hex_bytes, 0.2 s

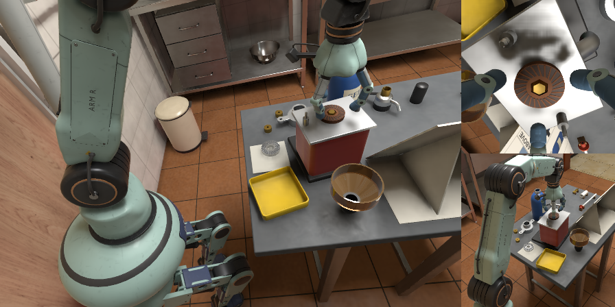R 159 382 454, -1 100 -1, 76 1 65, 69, tips 0 -43 147, 37 21 147, -37 22 147. Base. Camera 583, -15 73 66, 98 20 0

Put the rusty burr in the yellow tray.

8018118617F880C800823800800800800800800800800800800800800
